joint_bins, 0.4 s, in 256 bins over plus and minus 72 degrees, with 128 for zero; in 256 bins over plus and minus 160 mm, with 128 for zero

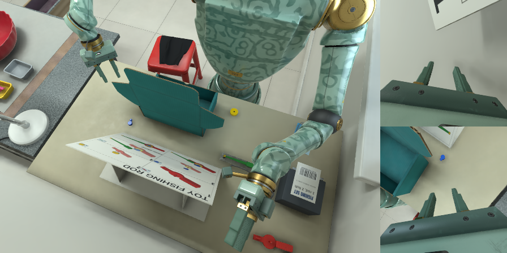R joints 52 106 -59 123 119 -62 -16, 366 -431 926, 24 25 -94, 73 -68 1, 40. L joints 50 19 -34 93 -5 -43 -59, 723 144 1059, 99 -14 3, 10 46 -88, 48. Torso joints 283. Base. Camera 710 58 1581, -36 -18 -92, -37 93 -4

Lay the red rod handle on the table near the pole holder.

128 128 128 128 128 128 128 92 126 124 133 123 172 76 128 112 128 128 128 128
